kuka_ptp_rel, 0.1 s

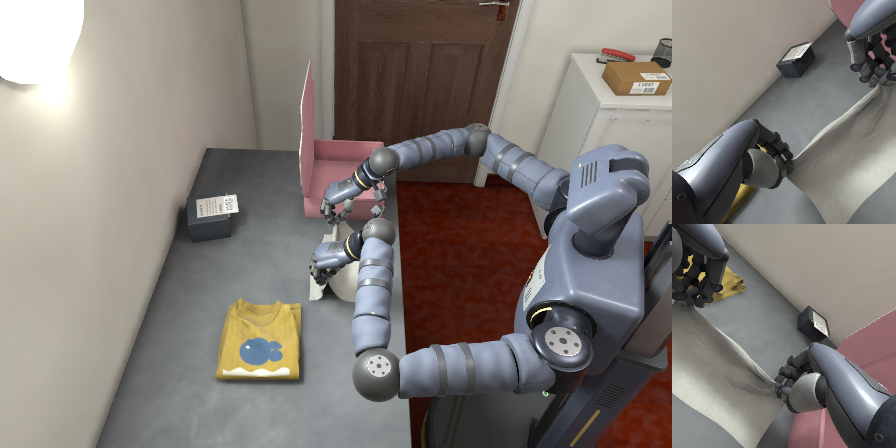R joints 88 36 -82 91 68 -61 32, 641 -93 883, 7 3 -100, 88 46 8, 0, tips 16 44 122, 22 56 125, 4 54 124, -12 52 122, -28 53 109. L joints 86 31 -79 105 48 -92 78, 586 91 885, 8 1 -100, -99 -14 -8, 0, tips 17 -43 123, 22 -57 125, 5 -54 124, -13 -51 122, -27 -54 110. Torso joints 535. Base. Camera 255 853 1879, 27 -66 -70, -92 -39 1

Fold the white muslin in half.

R: PTP_REL {A1 1.01, A2 -0.22, A3 0.69, A4 -0.19, A5 0.73, A6 -0.44, A7 0.15}
R: GRIP(0.6)
L: PTP_REL {A1 2.16, A2 0.08, A3 -0.58, A4 -0.07, A5 1.02, A6 -0.45, A7 -0.17}
SET_torso({t1 -5.5})
